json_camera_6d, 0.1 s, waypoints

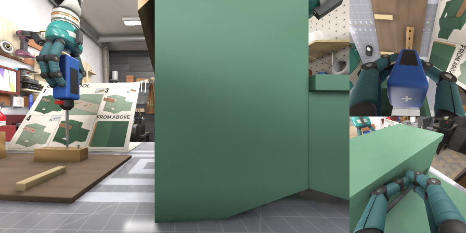R 166 -164 325, -68 47 56, 64 0 77, 0, tips 0 -2 142, 12 3 147, -12 1 146. L -277 -85 370, 3 100 -4, 7 4 100, 35, tips 0 28 145, 12 -24 147, -12 -25 146. Base. Head 25 0. Camera 1080, 0 -100 0
{"right": {"position": [0.166, -0.164, 0.325], "rotation": [-0.363, -0.882, 0.301, 0.636, 0.001, 0.771], "gripper": 0.000, "thumb": [0.000, -0.002, 0.142], "index": [0.012, 0.003, 0.147], "middle": [-0.012, 0.001, 0.146]}, "left": {"position": [-0.277, -0.085, 0.370], "rotation": [-0.997, 0.030, 0.071, 0.072, 0.036, 0.997], "gripper": 0.035, "thumb": [0.000, 0.028, 0.145], "index": [0.012, -0.024, 0.147], "middle": [-0.012, -0.025, 0.146]}, "base": [0.000, 0.000, 0.000], "head": [0.438, 0.000]}

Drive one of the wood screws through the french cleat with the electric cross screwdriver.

{"right": {"position": [0.163, -0.164, 0.324], "rotation": [-0.364, -0.879, 0.308, 0.639, 0.005, 0.769], "gripper": 0.000, "thumb": [0.000, -0.006, 0.143], "index": [0.012, -0.001, 0.145], "middle": [-0.012, 0.001, 0.145]}, "left": {"position": [-0.277, -0.082, 0.370], "rotation": [-0.997, 0.031, 0.071, 0.072, 0.035, 0.997], "gripper": 0.021, "thumb": [0.000, -0.008, 0.128], "index": [0.012, 0.006, 0.134], "middle": [-0.012, 0.005, 0.134]}, "base": [0.000, 0.000, 0.000], "head": [0.436, 0.001]}
